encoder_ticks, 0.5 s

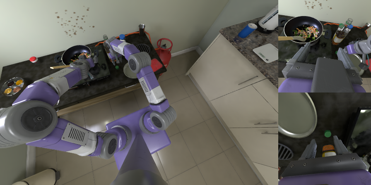R joints -13 61 -3 55 -20 62 12, 632 -71 117, 14 2 -99, -12 99 0, 58. L joints -28 17 -18 116 -117 12 108, 574 116 294, 82 -11 -56, -13 -99 0, 94. Torso joints 153. Camera 22 -23 807, 34 -15 -93, -40 -92 0
1903,2742,2013,2669,1822,2748,2186,58,1728,2242,1843,3364,715,2190,3271,94,153

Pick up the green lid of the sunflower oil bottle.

1903,2809,2016,2594,1821,2747,2176,58,1883,2265,2004,3375,422,2270,3520,94,153
